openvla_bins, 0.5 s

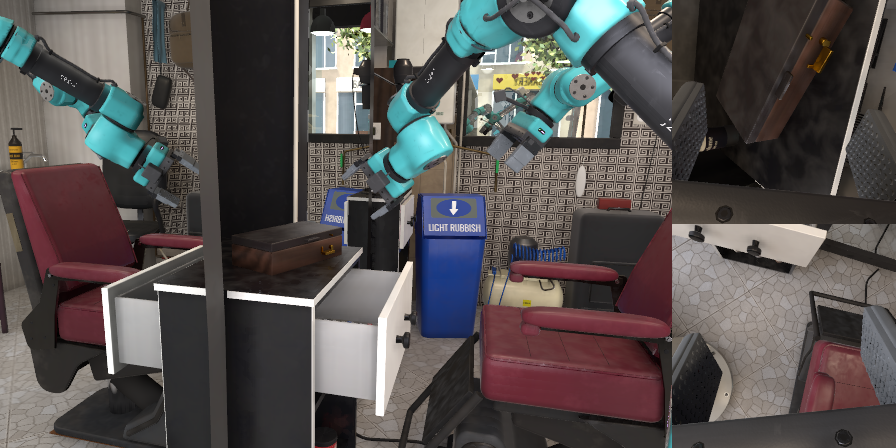R 377 -149 1148, -61 76 25, -10 -38 92, 94. L 62 -67 1097, -57 43 70, 60 80 -1, 94. Camera 509, 1 -98 -19

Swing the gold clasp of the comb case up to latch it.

128 128 128 128 128 128 255 116 164 195 82 133 149 255
